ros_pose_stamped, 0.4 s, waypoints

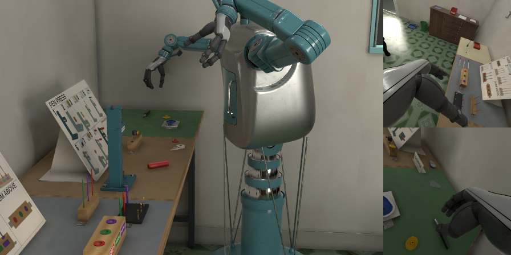R 347 -609 158, -7 8 -99, 97 22 -5, 29, tips 15 25 124, 24 69 126, 6 69 125. L 347 427 442, 78 -1 -62, 25 -91 33, 96, tips 15 12 123, 21 -106 124, 4 -106 125. Base. Camera 626 1950 628, -17 -95 -25, -99 17 0
right_pose: {position: {x: 0.3472, y: -0.6086, z: 0.1581}, orientation: {x: -0.623, y: -0.780, z: -0.011, w: 0.052}}
right_gripper: {position: 0.0289}
right_thumb: {thumb_x: 0.0153, thumb_y: 0.0249, thumb_z: 0.1243}
right_index: {index_x: 0.0240, index_y: 0.0689, index_z: 0.1255}
right_middle: {middle_x: 0.0063, middle_y: 0.0687, middle_z: 0.1251}
left_pose: {position: {x: 0.3470, y: 0.4274, z: 0.4416}, orientation: {x: 0.880, y: 0.188, z: 0.424, w: 0.096}}
left_gripper: {position: 0.0960}
left_thumb: {thumb_x: 0.0151, thumb_y: 0.0119, thumb_z: 0.1231}
left_index: {index_x: 0.0212, index_y: -0.1056, index_z: 0.1242}
left_middle: {middle_x: 0.0041, middle_y: -0.1062, middle_z: 0.1253}
base: {forward: 0.0000, left: 0.0000, turn_left: 0.000}

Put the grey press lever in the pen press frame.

right_pose: {position: {x: 0.3953, y: -0.6681, z: 0.0767}, orientation: {x: -0.798, y: -0.603, z: 0.000, w: 0.000}}
right_gripper: {position: 0.0292}
right_thumb: {thumb_x: 0.0147, thumb_y: 0.0255, thumb_z: 0.1246}
right_index: {index_x: 0.0240, index_y: 0.0691, index_z: 0.1256}
right_middle: {middle_x: 0.0063, middle_y: 0.0687, middle_z: 0.1250}
left_pose: {position: {x: 0.3472, y: 0.4274, z: 0.4415}, orientation: {x: 0.880, y: 0.188, z: 0.425, w: 0.096}}
